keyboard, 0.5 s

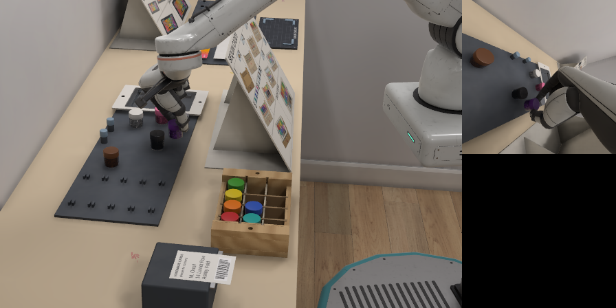R -107 792 1578, 31 90 30, -62 -5 79, 13, tips 21 41 176, 22 90 178, 10 62 98, -14 57 88, -29 57 79. Base. Camera 859, 1 49 87, 100 -2 0

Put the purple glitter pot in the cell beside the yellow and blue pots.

> d49 r25 s82 q3 x13 thumb 1 0 1 middle -1 1 -6 ring 0 2 -6 little -2 2 -4
